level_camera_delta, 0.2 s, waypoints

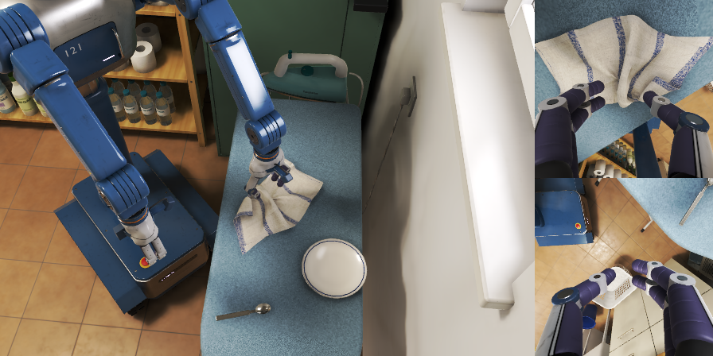R -258 1000 503, 0 100 0, 63 0 -77, 20, tips 0 -19 145, 12 18 146, -12 18 147. L -2 1105 732, 1 100 1, -77 2 -63, 50, tips 0 34 145, 12 -33 147, -12 -33 147. Camera 2063, 0 82 57, 100 0 0

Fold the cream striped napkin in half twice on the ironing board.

R499500500501500499501t500499500i500499500m500500500 L510486490500500500501t500500500i500500500m500500500
